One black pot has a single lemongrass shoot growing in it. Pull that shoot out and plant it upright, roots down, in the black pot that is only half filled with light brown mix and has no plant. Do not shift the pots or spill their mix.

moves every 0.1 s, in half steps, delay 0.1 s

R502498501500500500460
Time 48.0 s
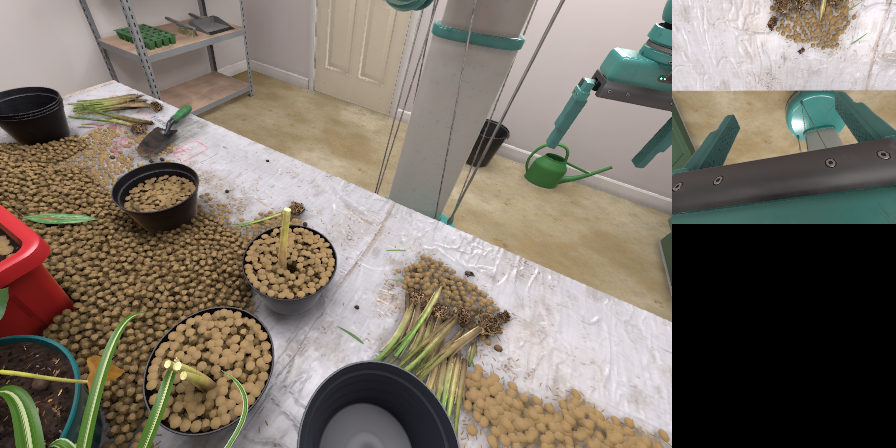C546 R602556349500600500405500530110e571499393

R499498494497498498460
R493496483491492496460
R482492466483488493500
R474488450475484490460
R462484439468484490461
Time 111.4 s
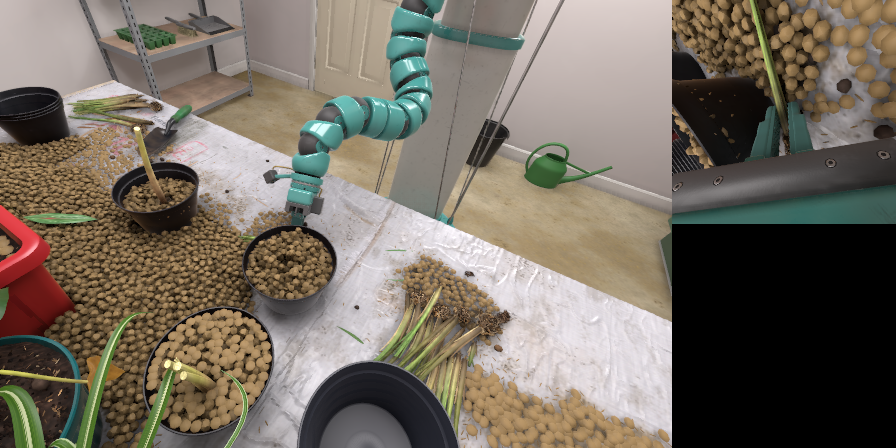C546 R488632357484577438510564576010e545590427

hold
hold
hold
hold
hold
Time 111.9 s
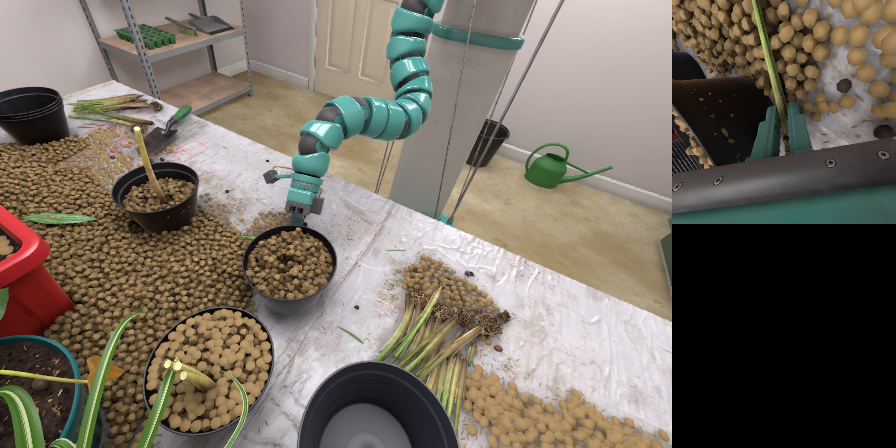C546 R488632357484577438510564576010e545590427

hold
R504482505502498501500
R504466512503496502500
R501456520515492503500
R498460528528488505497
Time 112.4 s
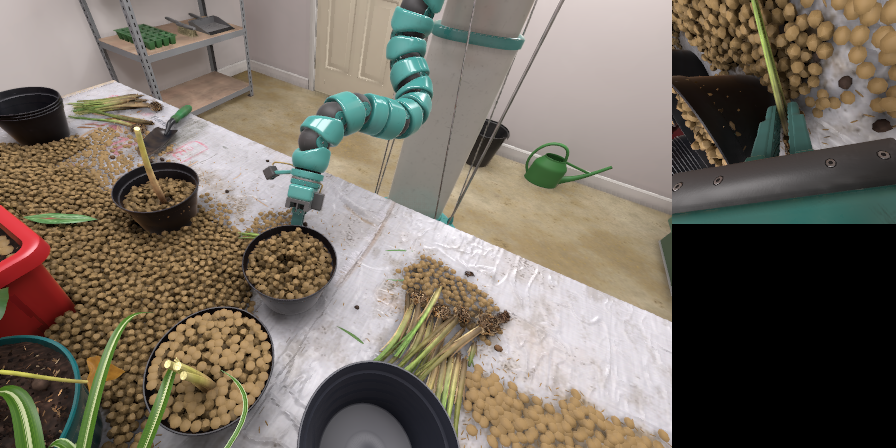C546 R488628359485578440508562578011e544587426

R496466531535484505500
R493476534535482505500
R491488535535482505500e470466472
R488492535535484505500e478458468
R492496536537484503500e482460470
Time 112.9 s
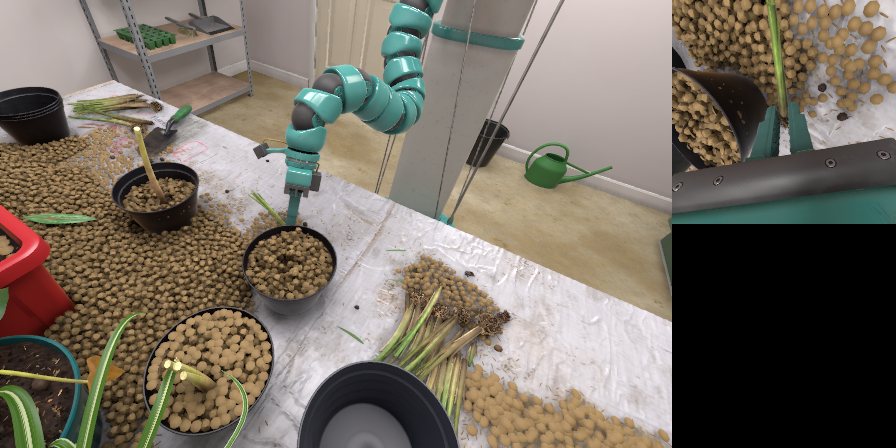C546 R486622367487592464493536593009e538578419

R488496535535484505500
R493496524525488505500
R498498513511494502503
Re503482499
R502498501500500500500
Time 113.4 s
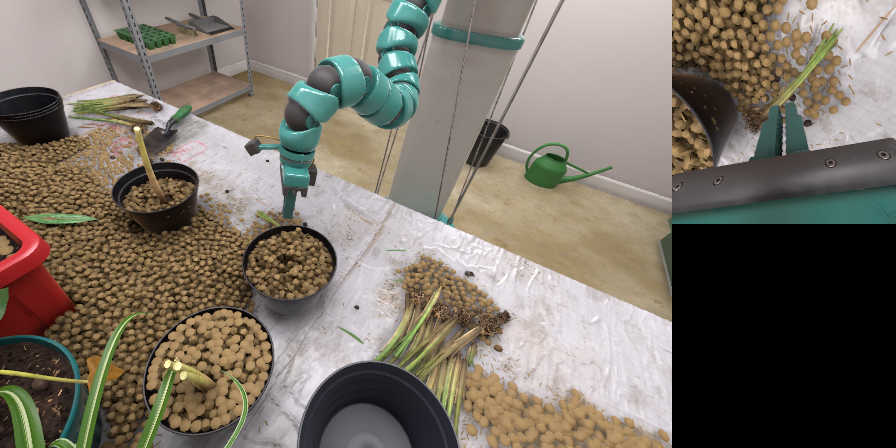C546 R484622373487598482482515597006e535573415

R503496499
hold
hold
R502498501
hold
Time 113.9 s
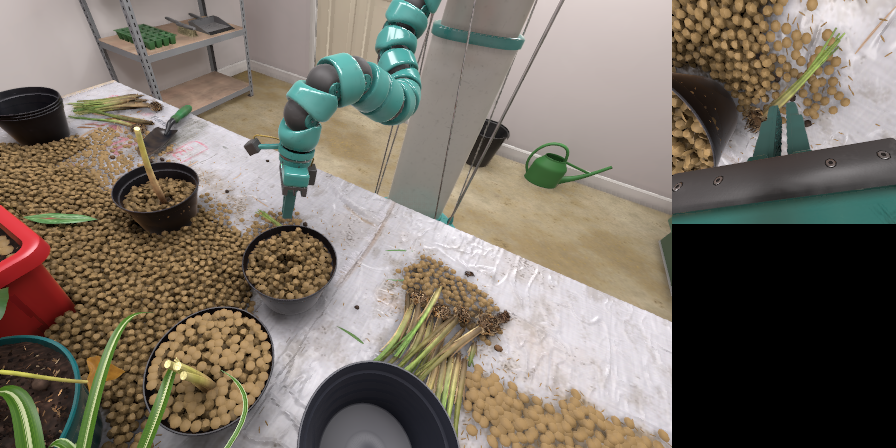C546 R484621373487598482482515597008e536572415

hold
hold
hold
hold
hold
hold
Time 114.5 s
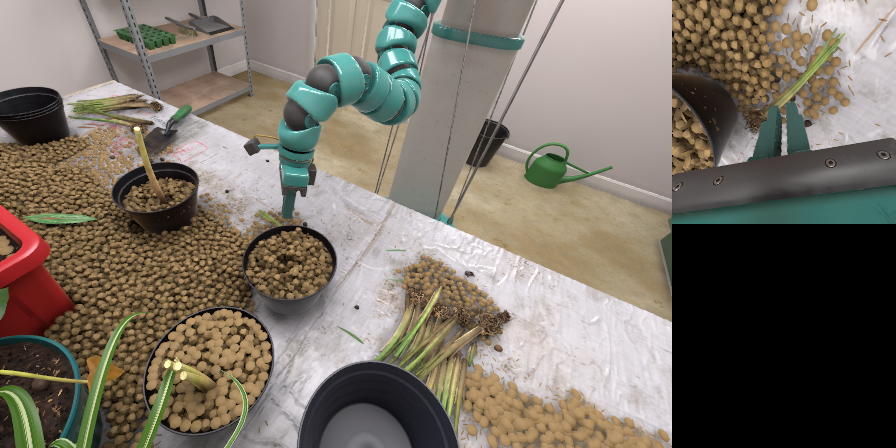C546 R484621373487598482482515597008e536572415

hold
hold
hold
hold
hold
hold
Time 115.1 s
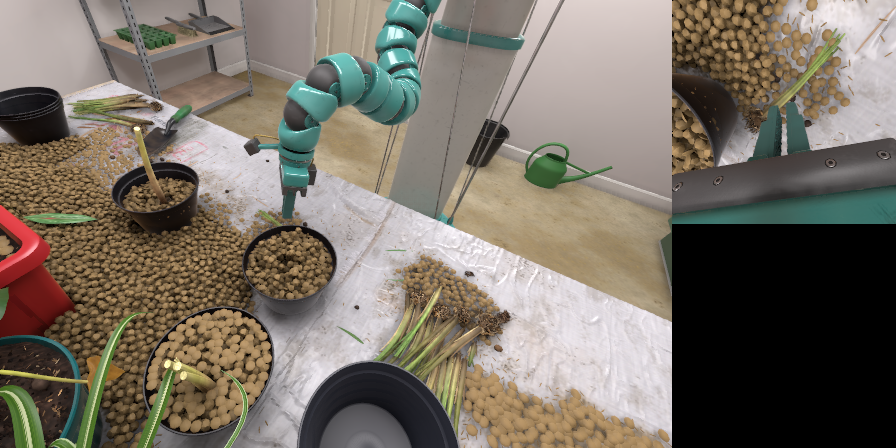C546 R484621373487598482482515597008e536572415

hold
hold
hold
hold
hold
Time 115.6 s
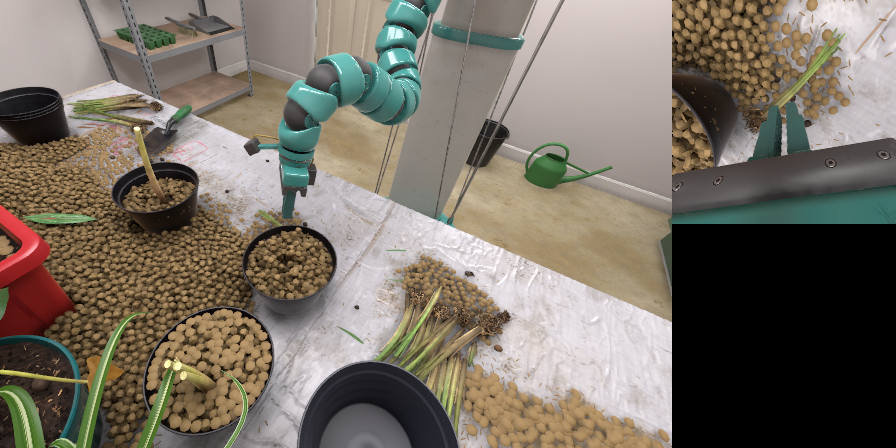C546 R484621373487598482482515597008e536572415

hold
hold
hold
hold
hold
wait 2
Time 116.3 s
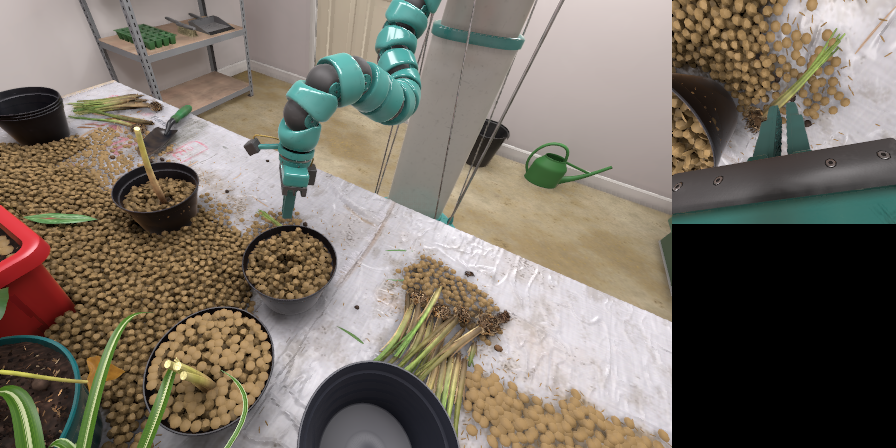C546 R484621373487598482482515597008e536572415

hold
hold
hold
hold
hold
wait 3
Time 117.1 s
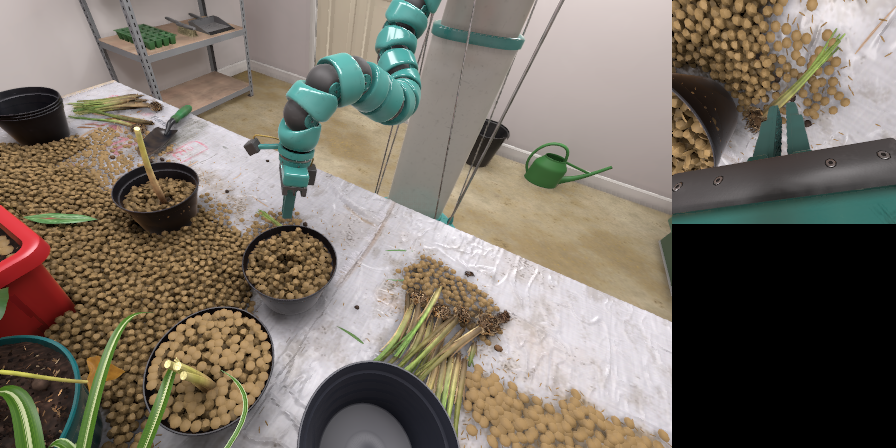C546 R484621373487598482482515597008e536572415

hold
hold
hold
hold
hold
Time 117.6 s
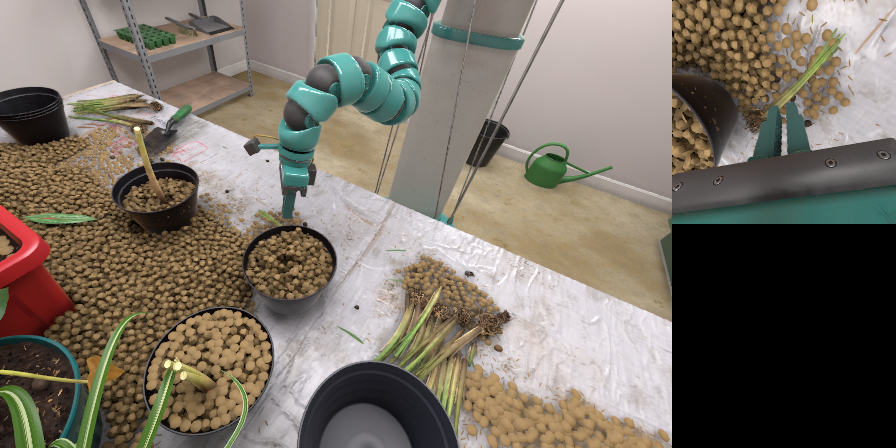C546 R484621373487598482482515597008e536572415

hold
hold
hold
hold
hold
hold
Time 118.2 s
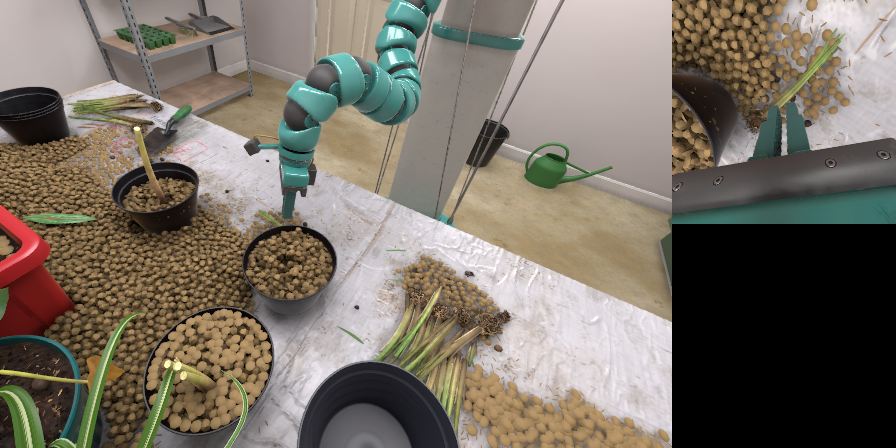C546 R484621373487598482482515597008e536572415

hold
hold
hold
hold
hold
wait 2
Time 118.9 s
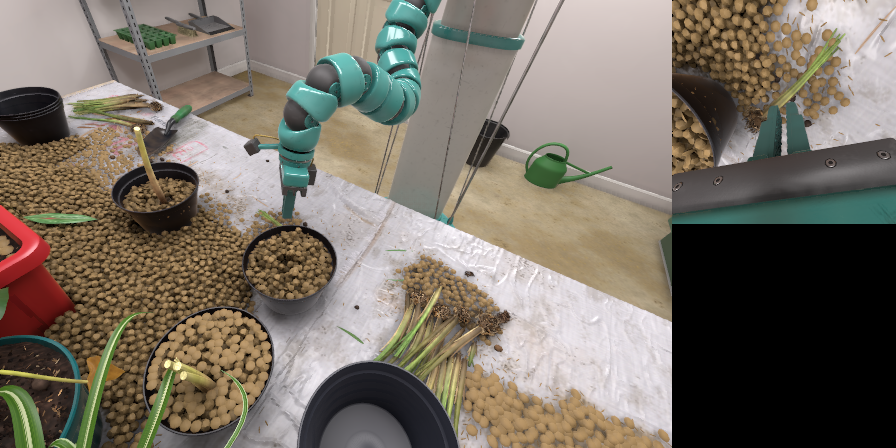C546 R484621373487598482482515597008e536572415

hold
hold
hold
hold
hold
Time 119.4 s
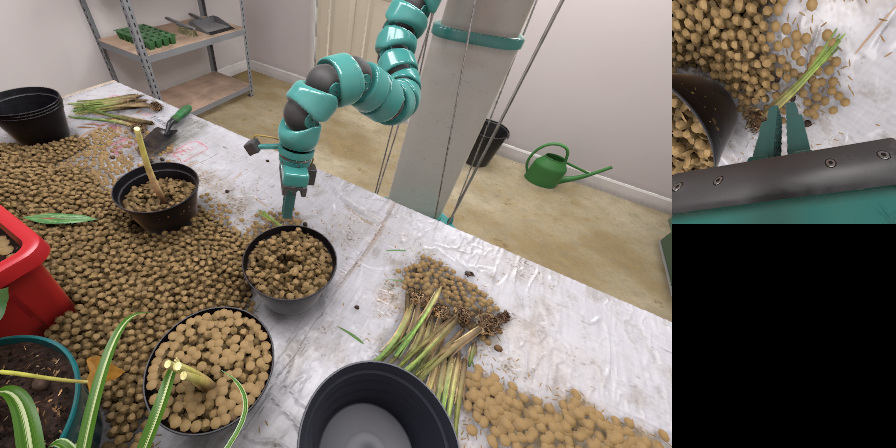C546 R484621373487598482482515597008e536572415

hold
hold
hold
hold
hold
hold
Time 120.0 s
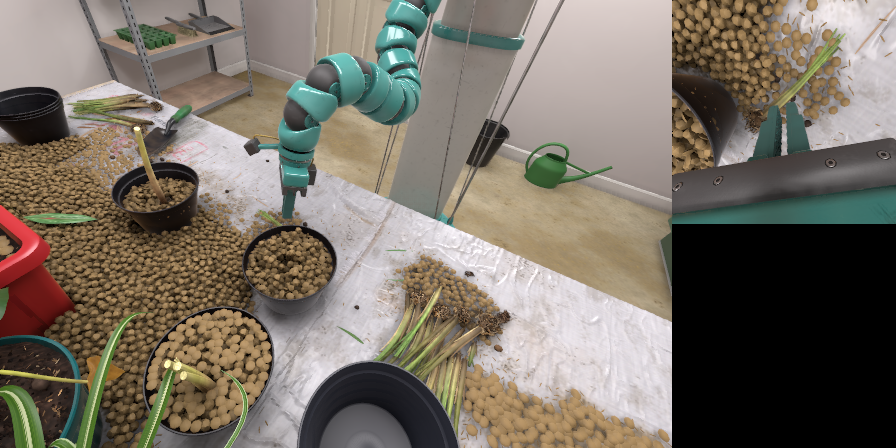C546 R484621373487598482482515597008e536572415

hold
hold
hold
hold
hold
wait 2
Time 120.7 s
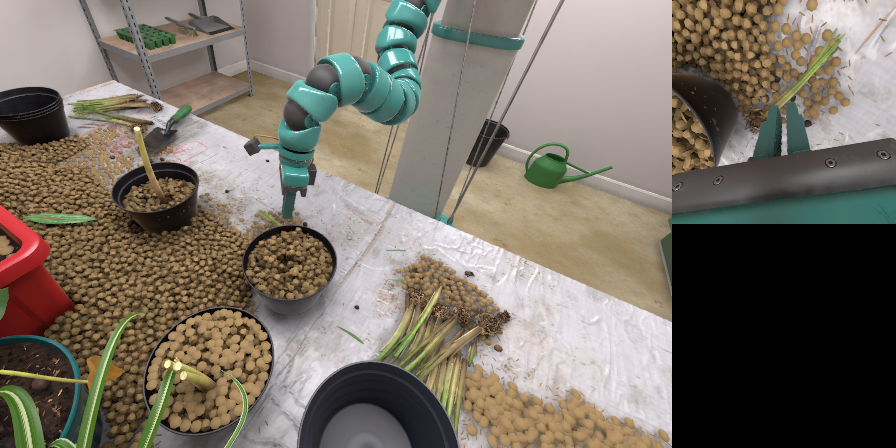C546 R484621373487598482482515597008e536572415

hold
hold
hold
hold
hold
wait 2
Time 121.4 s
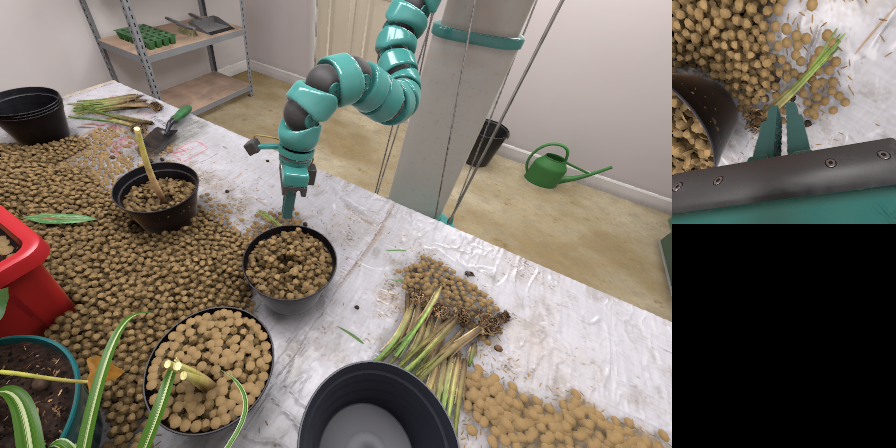C546 R484621373487598482482515597008e536572415

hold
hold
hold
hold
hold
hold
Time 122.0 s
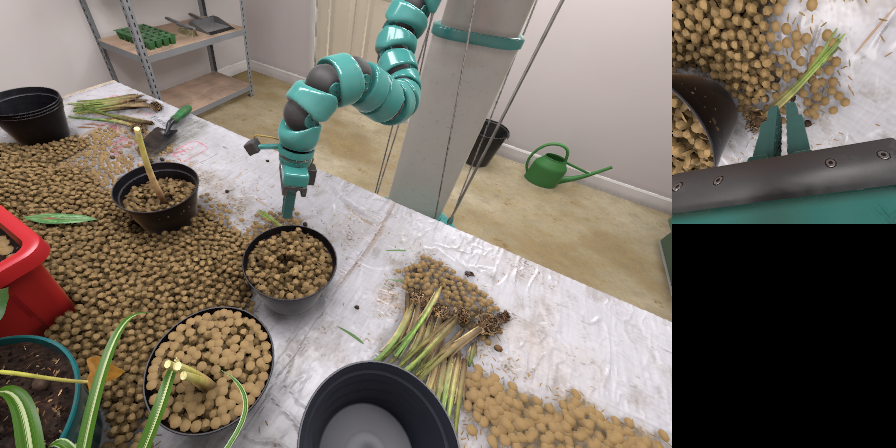C546 R484621373487598482482515597008e536572415

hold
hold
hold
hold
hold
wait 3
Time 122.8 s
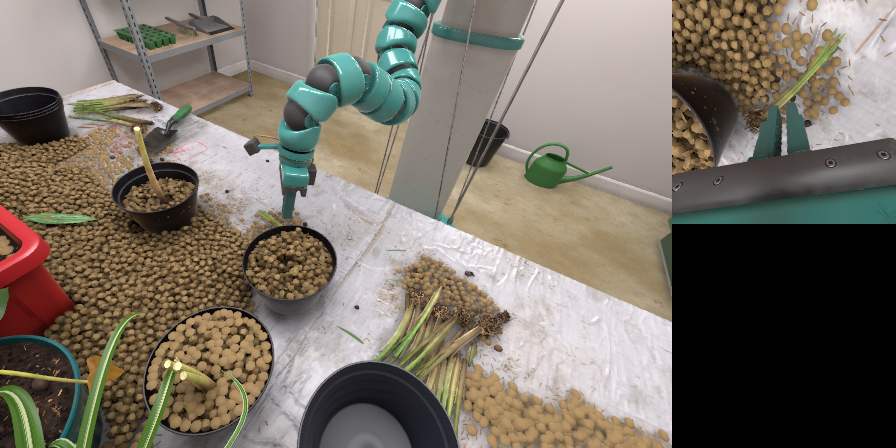C546 R484621373487598482482515597008e536572415

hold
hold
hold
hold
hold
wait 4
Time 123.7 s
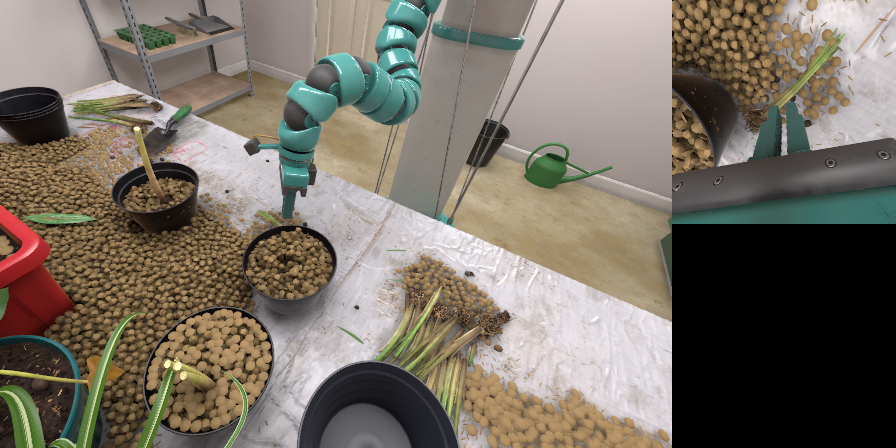C546 R484621373487598482482515597008e536572415

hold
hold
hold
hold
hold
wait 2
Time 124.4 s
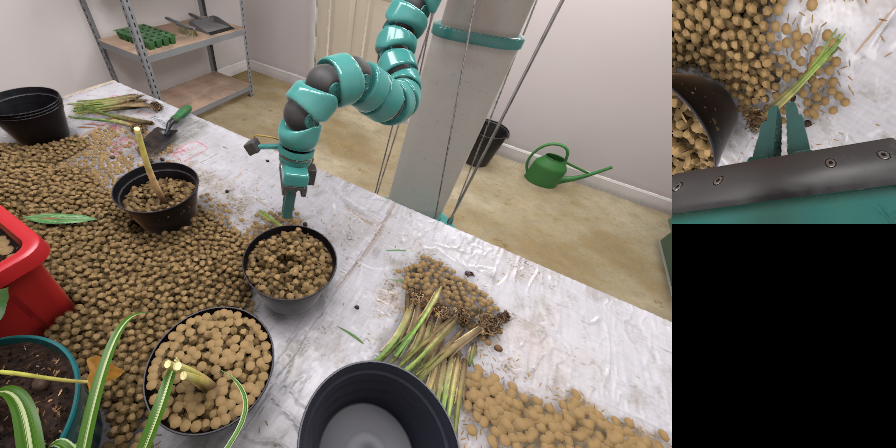C546 R484621373487598482482515597008e536572415

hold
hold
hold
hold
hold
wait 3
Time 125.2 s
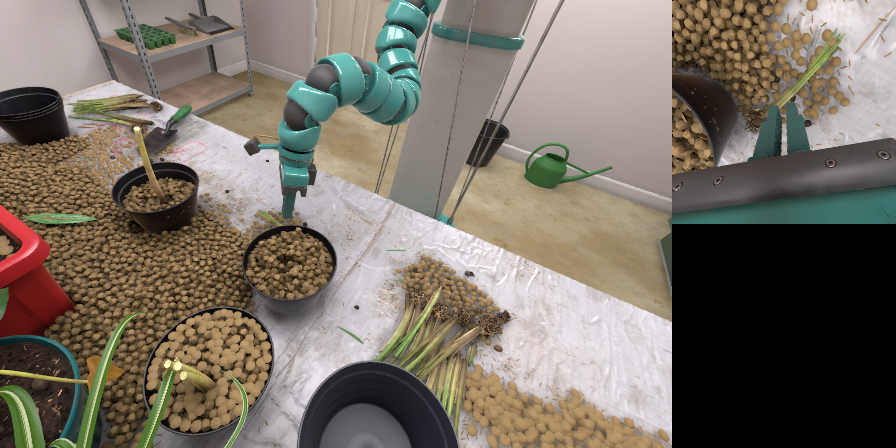C546 R484621373487598482482515597008e536572415

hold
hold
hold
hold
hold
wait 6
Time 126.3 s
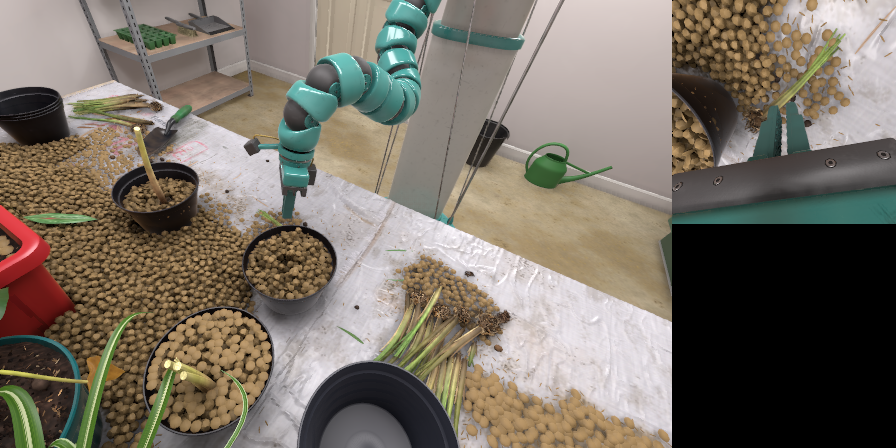C546 R484621373487598482482515597008e536572415

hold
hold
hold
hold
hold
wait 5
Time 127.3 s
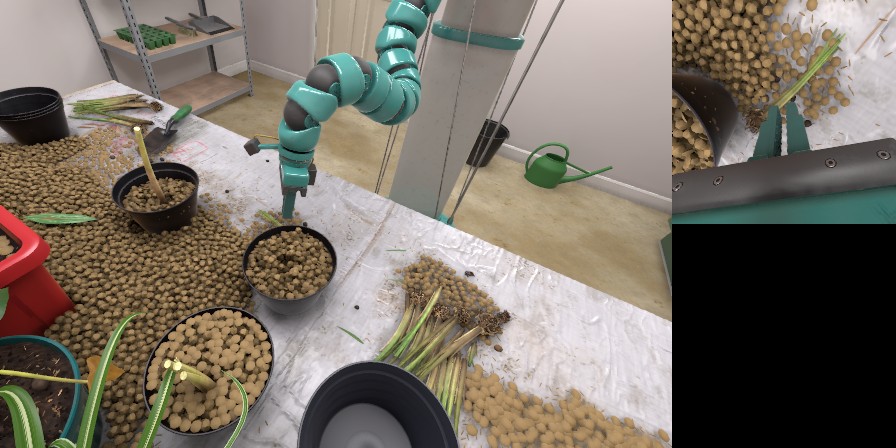C546 R484621373487598482482515597008e536572415

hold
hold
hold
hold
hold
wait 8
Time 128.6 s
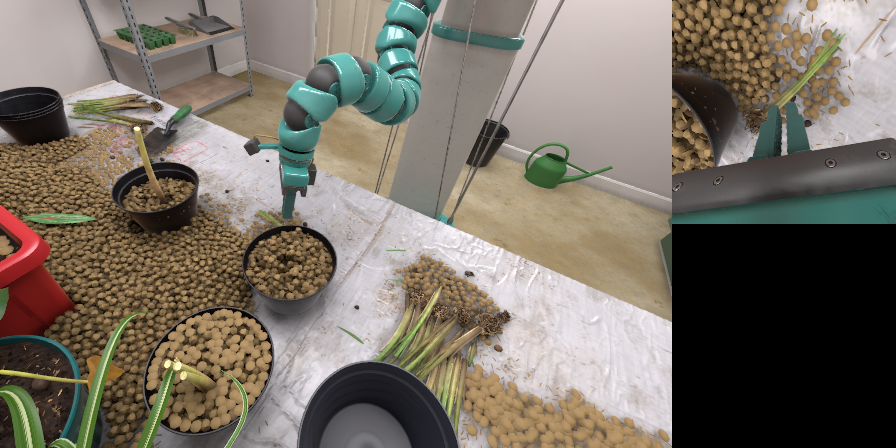C546 R484621373487598482482515597008e536572415

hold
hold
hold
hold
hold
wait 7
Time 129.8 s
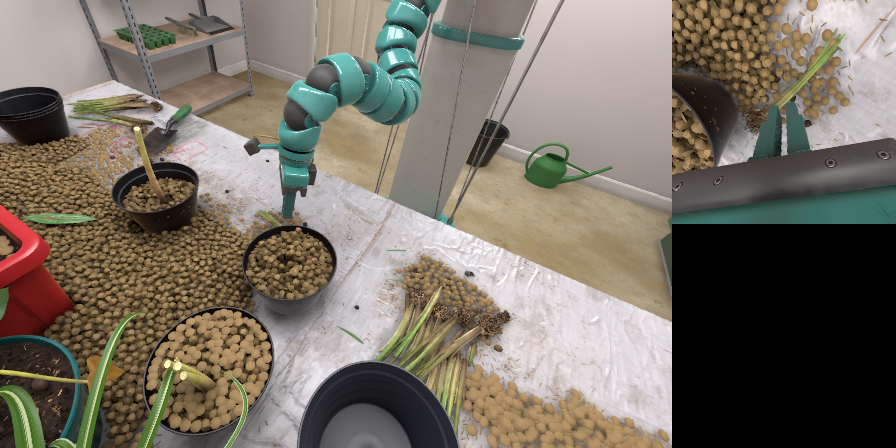C546 R484621373487598482482515597008e536572415

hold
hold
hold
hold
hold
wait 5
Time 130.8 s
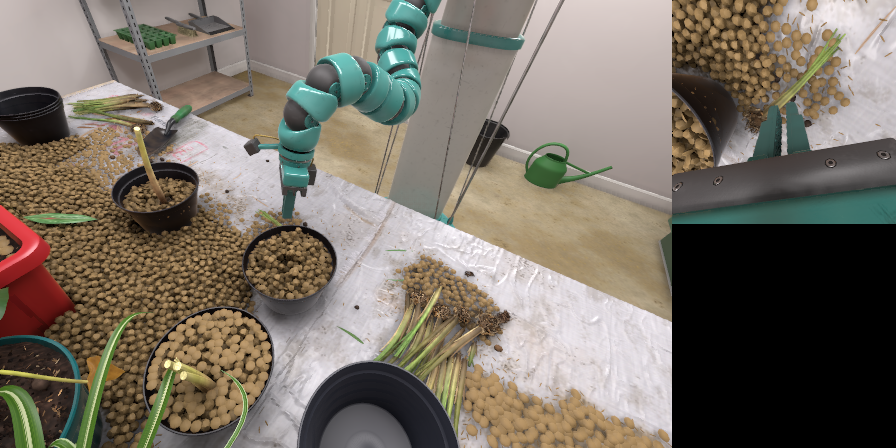C546 R484621373487598482482515597008e536572415

hold
hold
hold
hold
hold
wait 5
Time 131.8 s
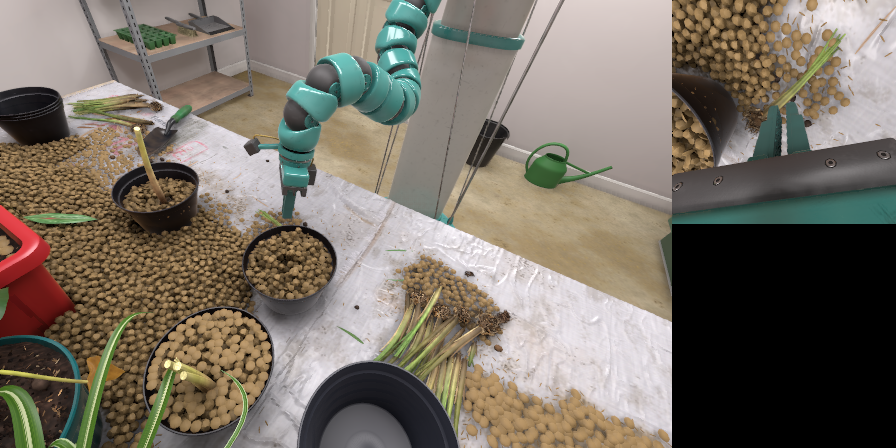C546 R484621373487598482482515597008e536572415

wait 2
R498500506498510489510
R494502508496518478500
R492502509495524472500
R493500507493524471500
R495500507493524471500
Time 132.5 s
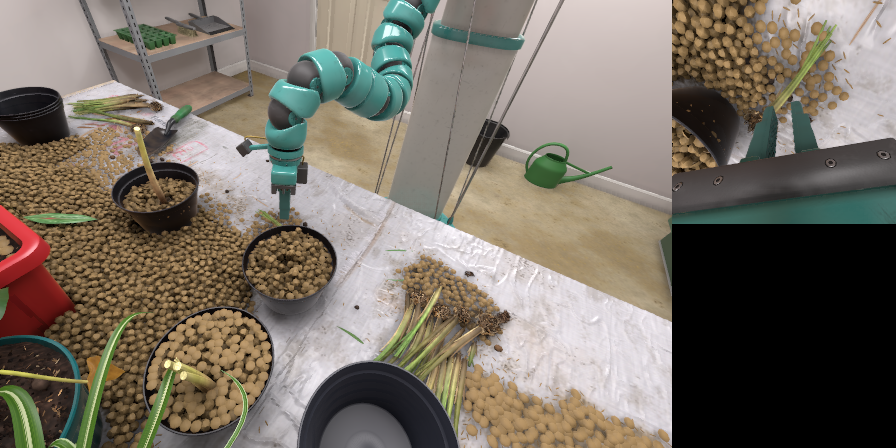C546 R482623374502598480501520598018e525571418

R495500507494524469500
R495500507496524471500
R495498507494526469500
R498500506494526469500
R497500505493524471500
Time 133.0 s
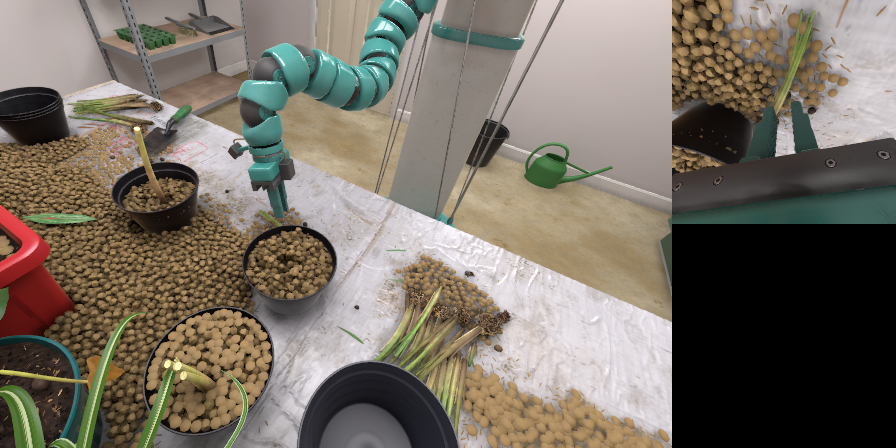C546 R481623376523594474529519594018e509570426

R495500504493524471500
R498500503493524471500
R497500505493526471500
R497502505494524469500
R496506502494524469500e441506554
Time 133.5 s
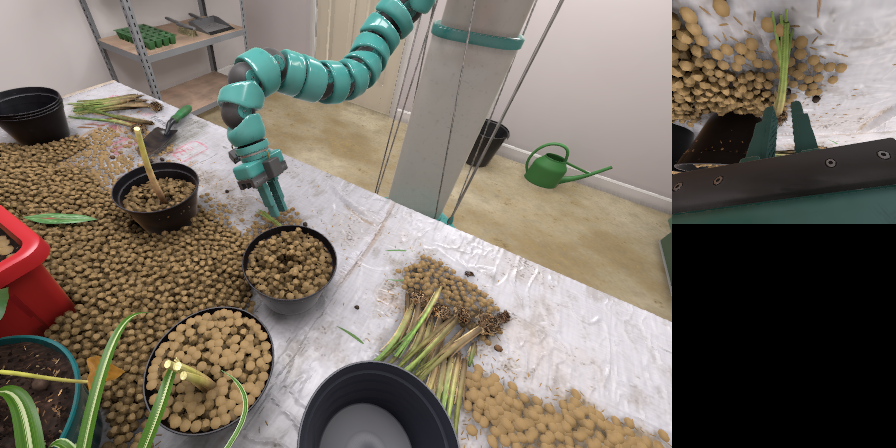C546 R479624376540584463553512584018e495573436

R496506502495526472500
R499508502493526471500e462514549
R503514499495522472500e458512546
R500522500495514482500e468510536
R502530501497506493500
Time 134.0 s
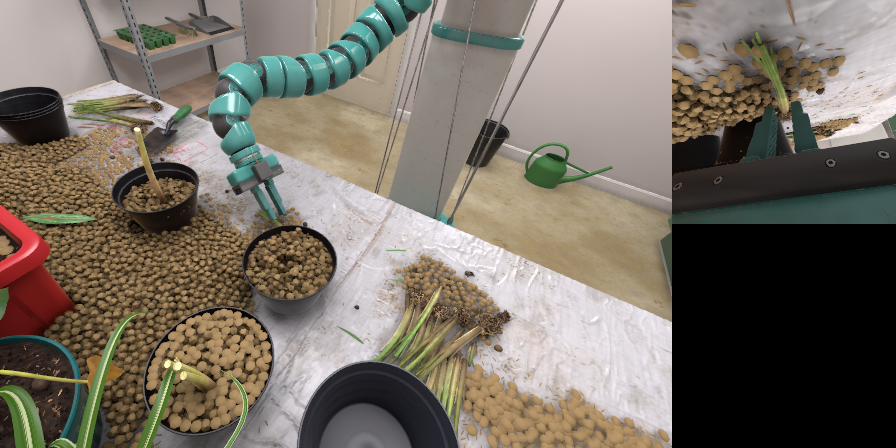C546 R479628376550571451570500571018e485575447

R502528501
R502522501
R499512502
hold
hold
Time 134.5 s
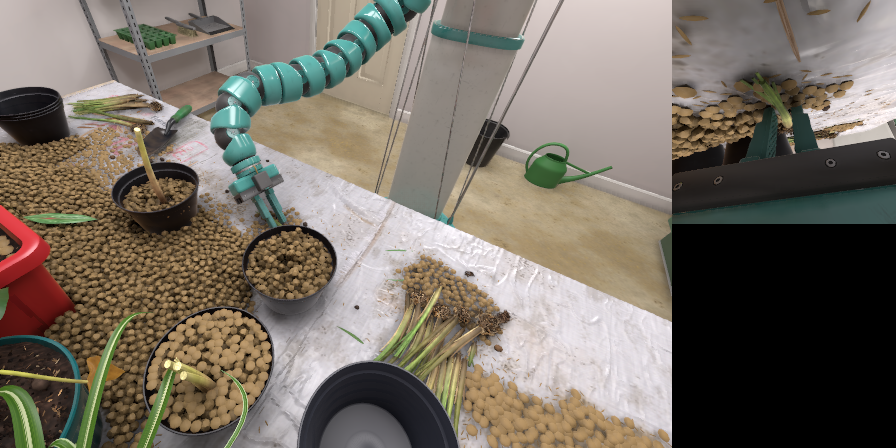C546 R478634376550571450570500571018e483577448

hold
hold
hold
hold
hold
hold
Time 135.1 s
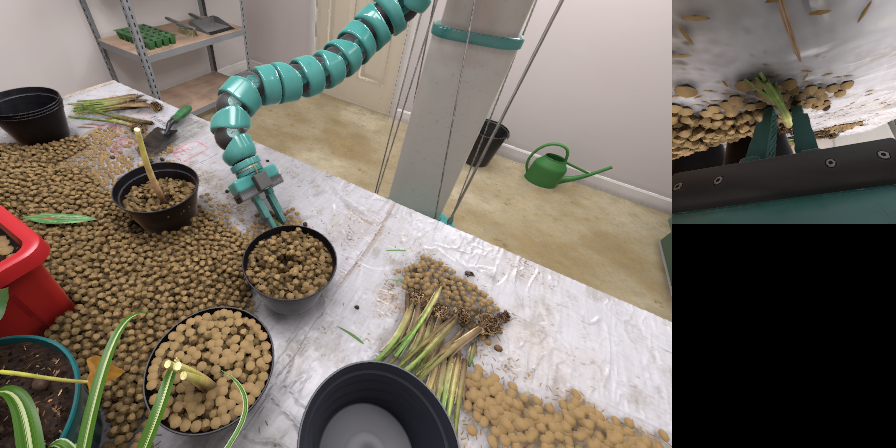C546 R478634376550571450570500571018e484577448

hold
hold
hold
hold
hold
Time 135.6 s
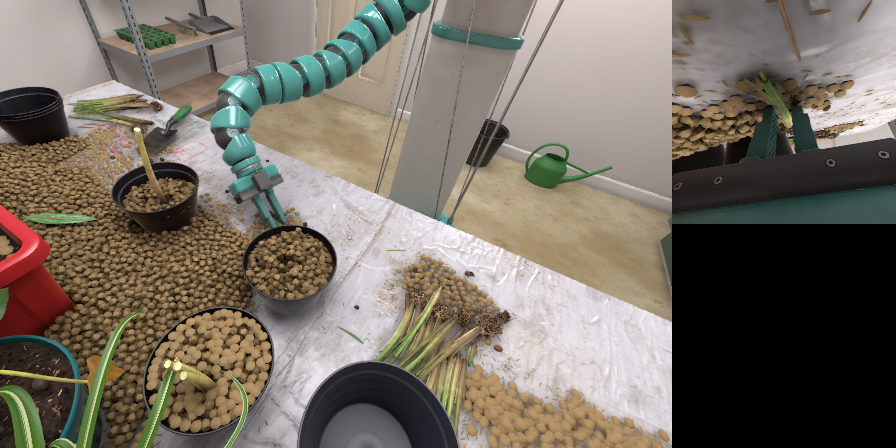C546 R478634376550571450570500571018e484577448

hold
hold
hold
hold
hold
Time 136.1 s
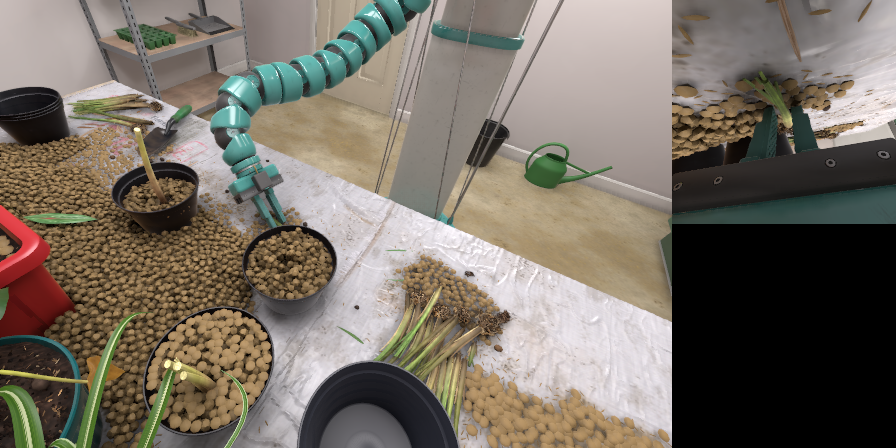C546 R478634376550571450570500571018e484577448

hold
hold
hold
hold
hold
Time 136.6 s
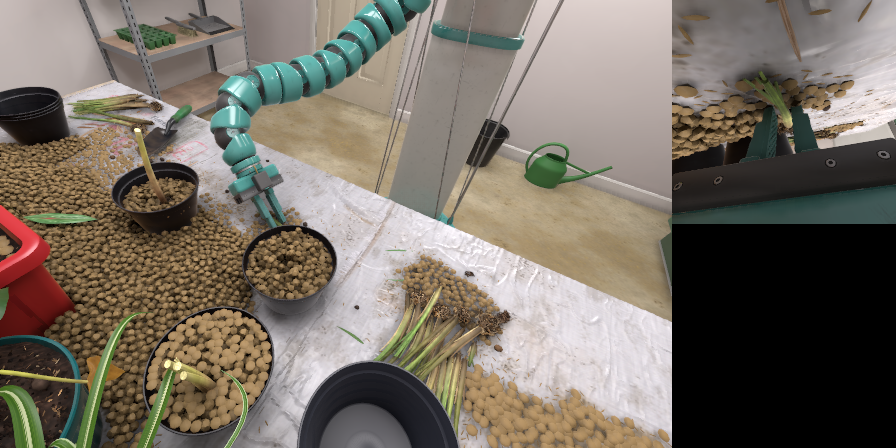C546 R478634376550571450570500571018e484577448

hold
hold
hold
hold
hold
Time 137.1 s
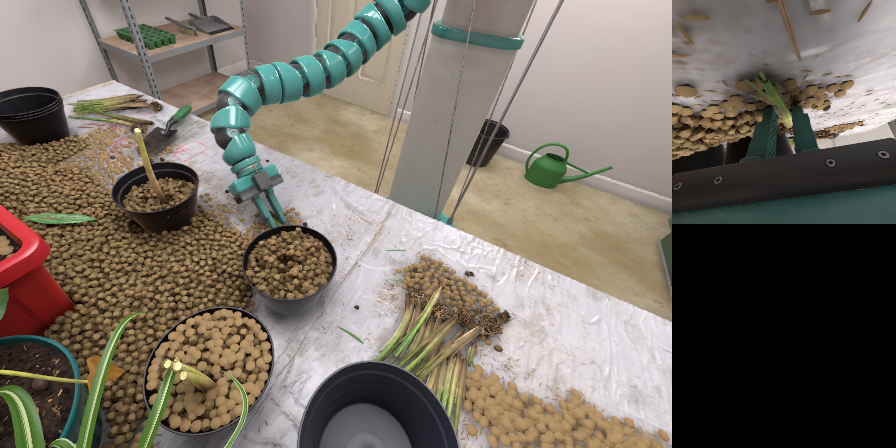C546 R478634376550571450570500571018e484577448

hold
hold
hold
hold
hold
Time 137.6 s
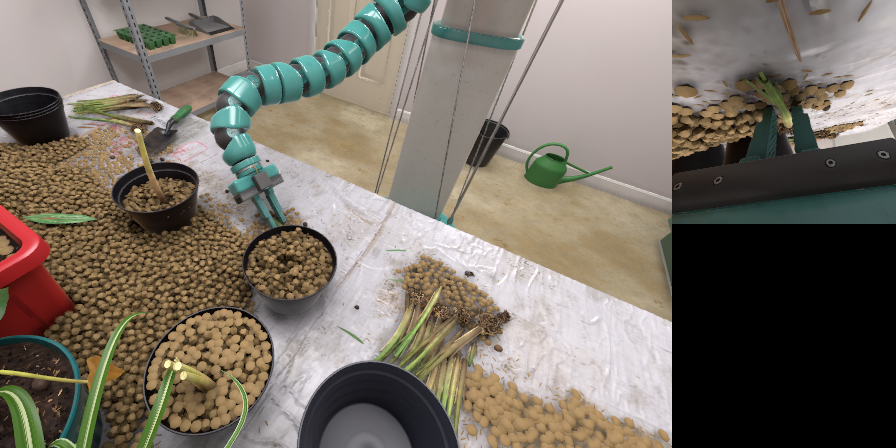C546 R478634376550571450570500571018e484577448

hold
hold
hold
hold
hold
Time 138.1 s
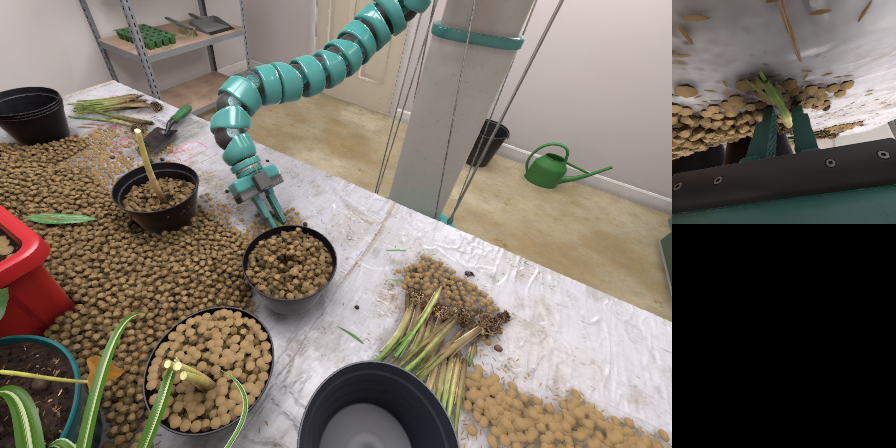C546 R478634376550571450570500571018e484577448

hold
hold
hold
hold
hold
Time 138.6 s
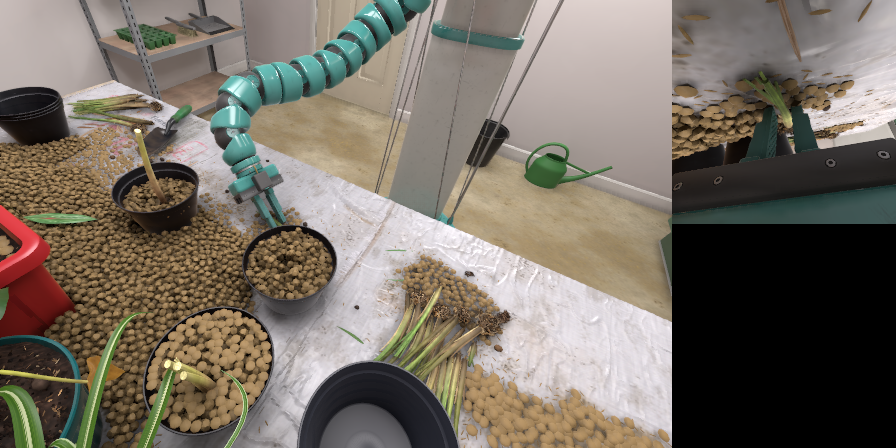C546 R478634376550571450570500571018e484577448

hold
hold
hold
hold
R503498499500500500497
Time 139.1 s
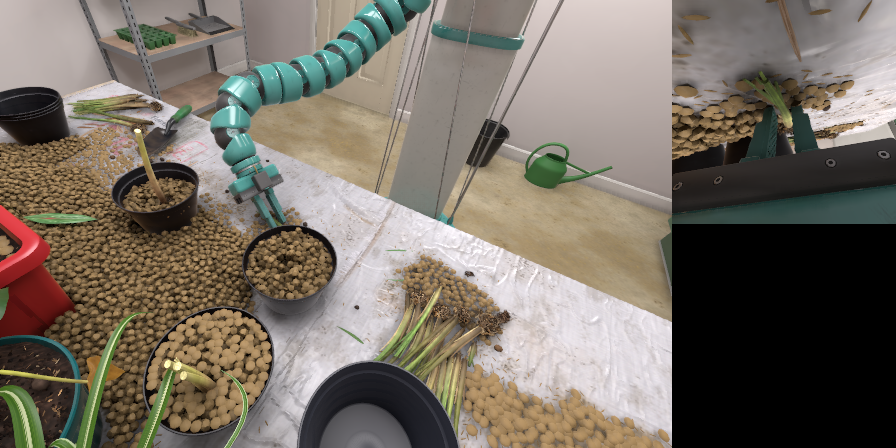C546 R478634376550571450570500571018e484577448

hold
hold
R503498502500500500496
hold
R503498502500500500497
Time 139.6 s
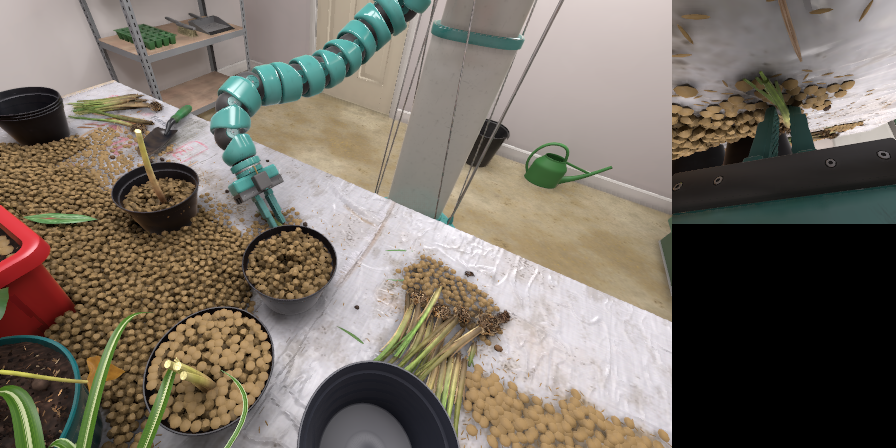C546 R478634376550571450570500571014e483577448

hold
R502496501500500500497
hold
hold
hold
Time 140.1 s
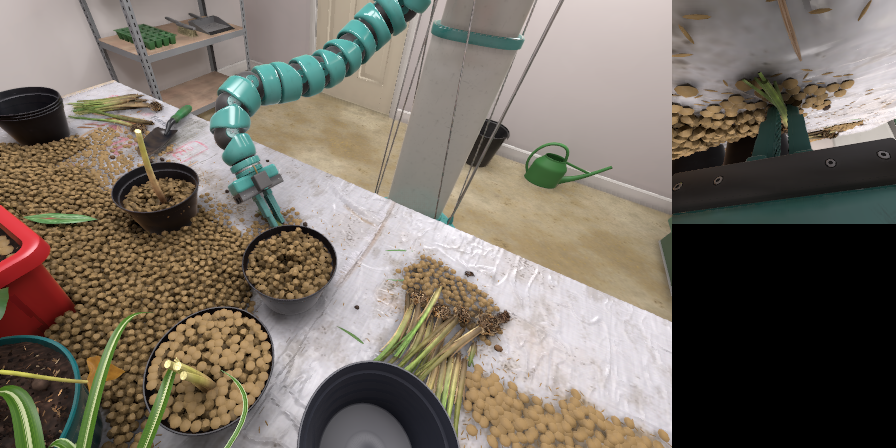C546 R478633376550571450570500571009e483577448

hold
hold
hold
hold
hold
Re507508497
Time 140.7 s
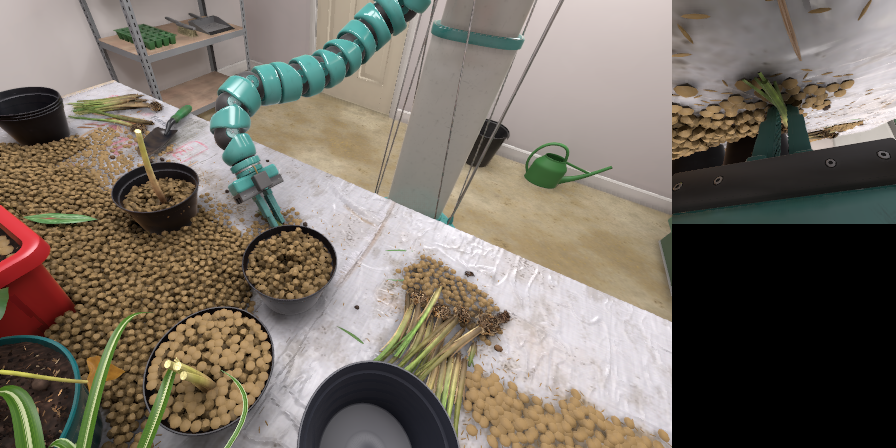C546 R478633376550571450570500571009e483577448

Re511518491
R503498499
Re512522489
hold
Re506518492
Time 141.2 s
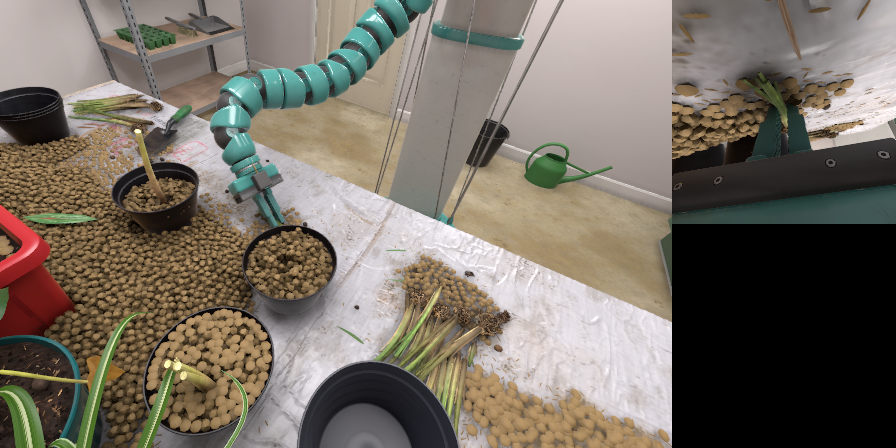C546 R478633376550571450571500571009e487582445

R504498501
Re502514497
R502500501
Re501514498
R502498501
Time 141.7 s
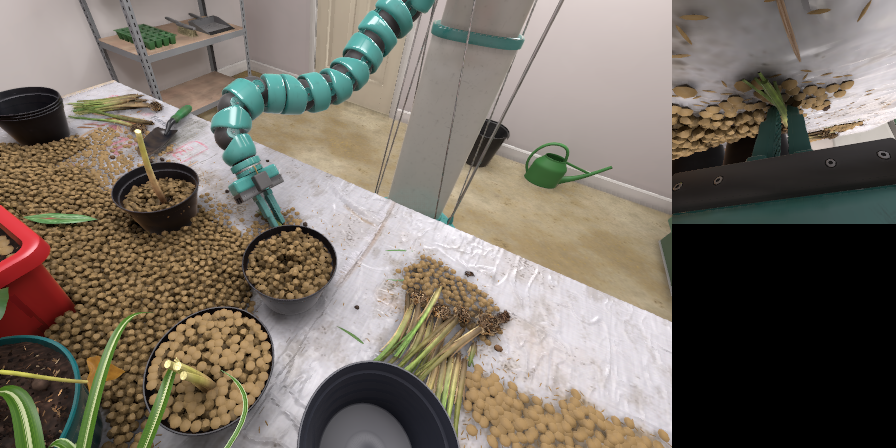C546 R479634376550571450570500571009e487585445

Re502518501
Re501522503
Re498526503
Re497530505
Re497530505
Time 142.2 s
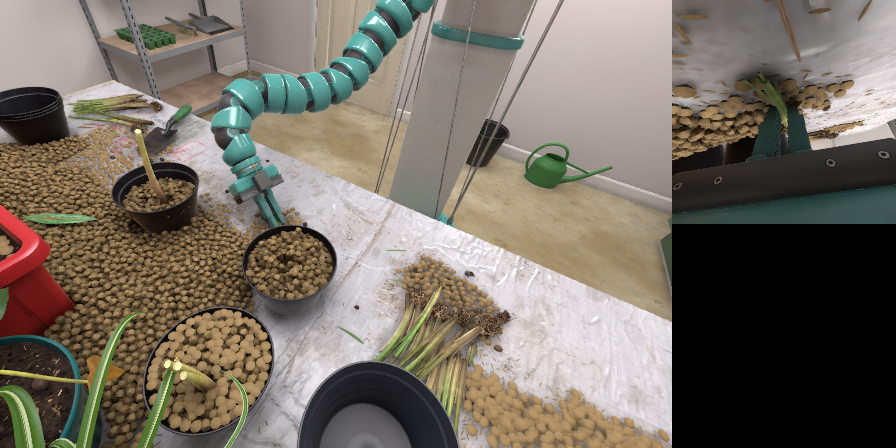C546 R479634376550571450570500571009e487585445

Re493534507
hold
hold
R503496499
R506498499e494506505
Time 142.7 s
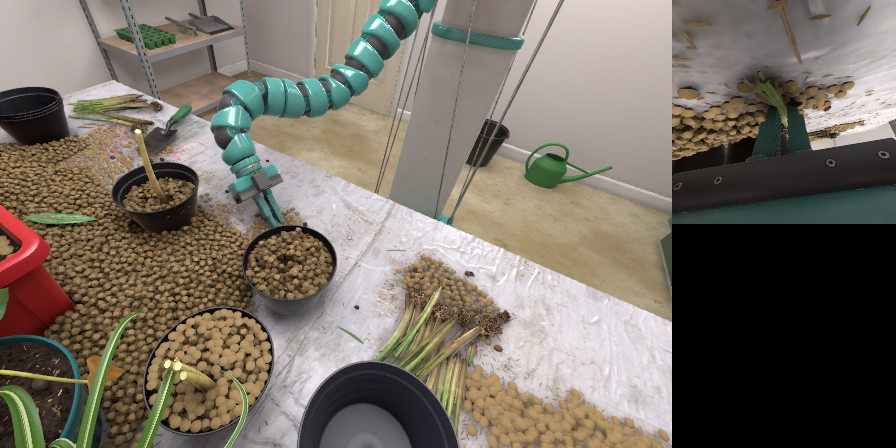C546 R478633377550571450571500571009e486589446

Re494506505
R506496499e490504510
Re488502518
R504496498e483506525
Re478510528
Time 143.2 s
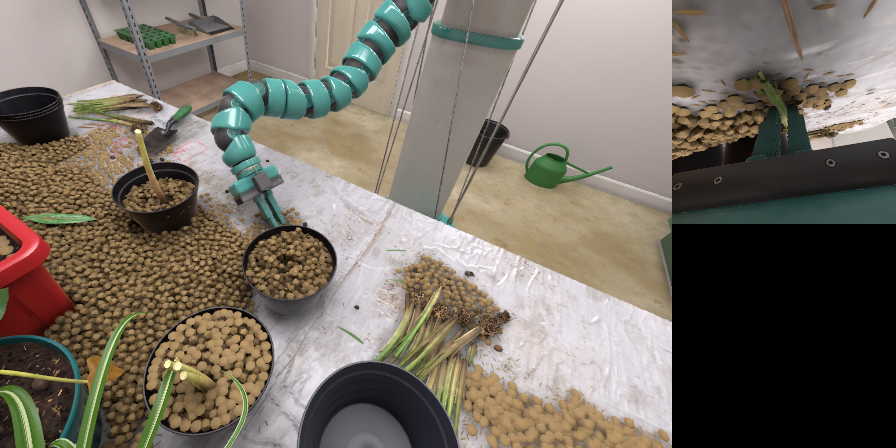C546 R479634376551570450570500571009e488589444

hold
R502496504e475512529
R504496498501500503500e472510530
Re469510534
Re469508534
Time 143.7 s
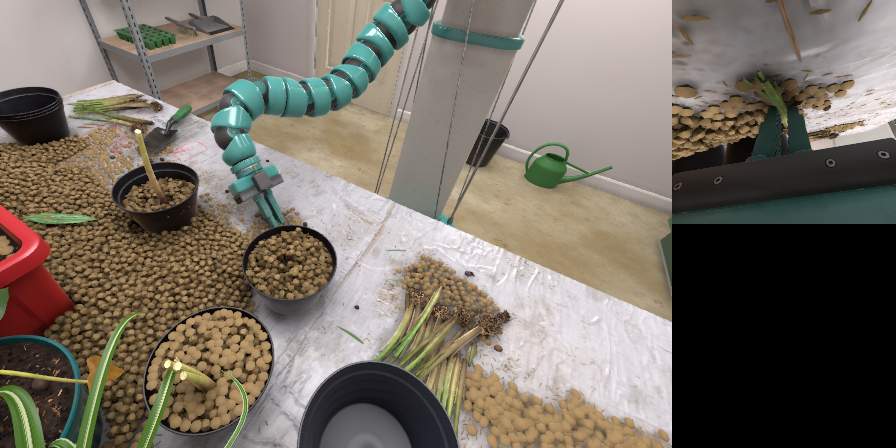C546 R478634376550571450571500571009e488587444

R504498501e468504536
Re468500536
Re468496536
Re468492536
hold
